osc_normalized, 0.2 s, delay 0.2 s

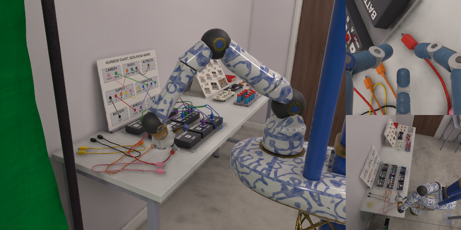R 470 124 858, 19 -72 -67, -15 65 -75, 31, tips 0 -23 146, 21 12 147, -21 12 147. Base. Camera -91 1018 1375, 49 -80 -34, -85 -52 0

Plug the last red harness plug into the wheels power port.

[0.013, -0.063, -0.092, -0.001, 0.000, -0.014, 0.56, 0.000, 0.000, 0.000, 0.000, 0.000, 0.000, 0.000, 0.000, 0.000, 0.000, 0.000, 0.000]
